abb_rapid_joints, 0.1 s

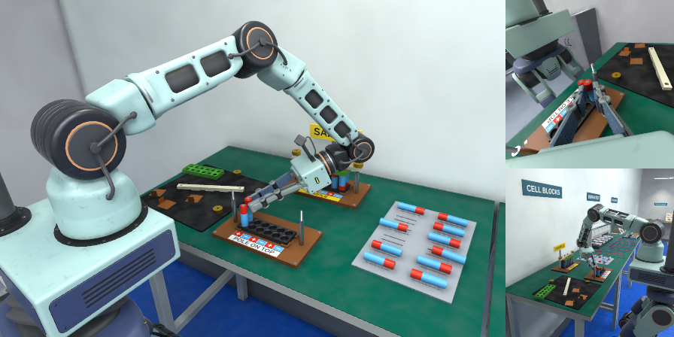R joints 6 72 -24 74 33 108 -2, 380 -44 853, -70 59 -40, 64 77 0, 16. Torso joints 353. Base. Camera -180 -523 1300, 68 59 -44, 63 -78 -6
MoveAbsJ [6.3,72.1,-24.2,74.0,33.3,107.9,-2.1], vmax, fine, tool0;
g_MoveTo 16.4;
Set_torso [353.4];
Set_base [0.0,0.0,0.0];

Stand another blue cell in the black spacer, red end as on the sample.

MoveAbsJ [6.4,72.5,-24.1,73.9,33.6,107.2,-2.0], vmax, fine, tool0;
g_MoveTo 0.0;
Set_base [0.0,0.2,0.0];
